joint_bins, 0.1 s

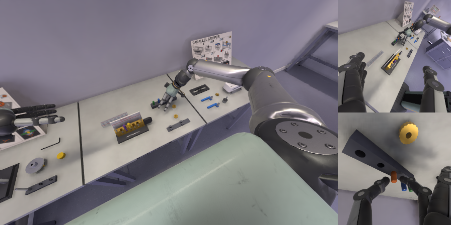R joints 67 53 -80 86 -53 3 -27, 629 -238 51, 28 44 -85, -82 57 3, 21, tips 0 -20 144, 23 101 131, 0 19 147, -23 102 129. L joints 145 81 -146 115 -32 39 -173, 510 248 308, 25 -81 -52, -78 -49 39, 126, tips 0 76 145, 23 -74 147, 0 -74 147, -23 -74 147. Torso joints 787. Base. Camera 120 -31 653, 52 -25 -82, -43 -90 0

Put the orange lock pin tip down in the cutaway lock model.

128 128 128 127 128 128 128 42 128 128 128 128 128 128 128 127 128 128 128 128 128 128 128 128 128 128 128 255 128 128 128 128 128 128 128 128 128 128 128 128 128 128 128 128
